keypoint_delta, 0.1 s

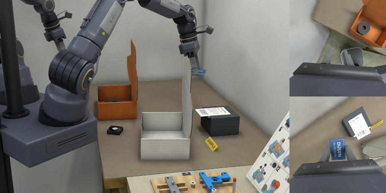R 205 410 1533, 25 96 -7, -27 0 -96, 46. L -359 383 1721, 26 95 16, 51 0 -86, 35. Base. Camera 1459, 0 32 95, 100 0 0

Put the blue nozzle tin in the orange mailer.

R469444503495500498501500506 L500500500500500500500500500 B500500500
